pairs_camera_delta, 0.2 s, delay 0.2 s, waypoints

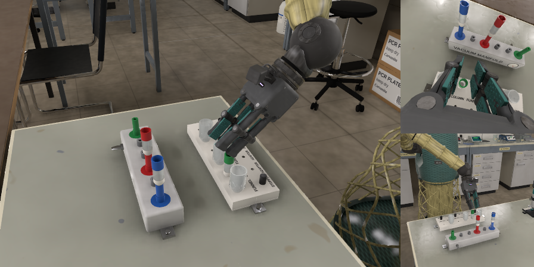R 50 10 652, -65 72 22, -34 -54 77, 25. Camera 497, 1 -82 -57

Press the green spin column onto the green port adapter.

position x=+4 y=+26 z=+23 rotation rx=+0.2 ry=+0.2 rz=-0.1
